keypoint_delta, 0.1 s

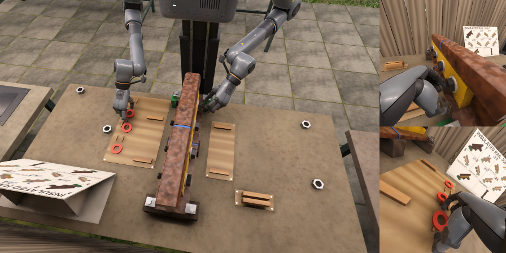R -302 782 542, 0 100 1, -27 1 -96, 37, tips 17 10 115, 27 83 116, 6 44 75, -13 40 66. L 76 681 528, -60 79 9, 15 1 99, 34, tips 16 -21 123, 26 -72 125, 6 -72 125, -13 -40 66. Base. Camera 795, 0 86 51, 100 0 0

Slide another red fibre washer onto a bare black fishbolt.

R499500500500501504498501495t500500500i500500500m500500500r500500500 L497500500501500506499500498t500500500i500498500m500499500r500500500 B500500500
